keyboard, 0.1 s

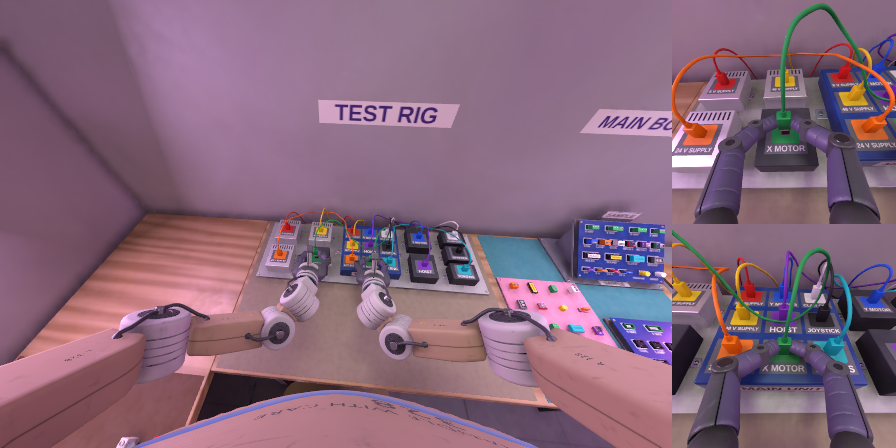R 114 618 398, 10 49 87, 99 -1 -11, 8, tips 0 -12 143, 0 13 145. L -66 601 411, 6 48 87, 100 1 -7, 10, tips 0 14 145, 0 -13 146. Base. Head 0 48. Camera 1490, 0 75 67, 100 0 0

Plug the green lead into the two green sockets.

R> x8 L> a1 f1 k1 e1 l1 x9
